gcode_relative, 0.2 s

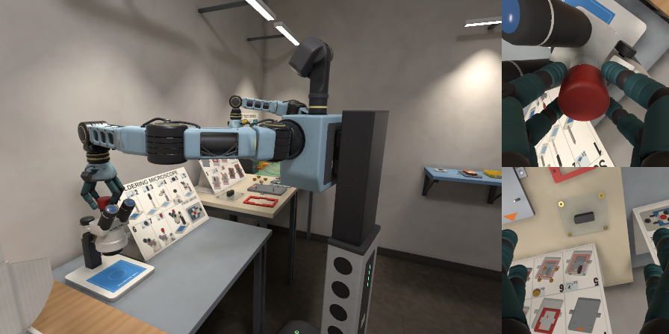R 564 -159 376, 0 0 -100, 0 100 0, 112, tips 19 -66 131, 19 66 131, -19 66 131, -19 -66 131. L 513 516 269, 5 -3 -100, 72 70 1, 28, tips 20 21 131, 19 -23 130, -19 -23 131, -19 22 131. Base. Camera -309 814 559, 61 -76 -22, -78 -62 1

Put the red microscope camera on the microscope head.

T2 G91 G1 X0.0 Y0.0 Z0.0 A0.0 B0.0 C0.0 S53.7
T2 M100 (thumb) -0.5 6.3 0.0
T2 M100 (index) 0.0 -6.2 0.1
T2 M100 (middle) 0.0 -6.2 -0.5
T2 M100 (ring) 0.0 4.0 0.0
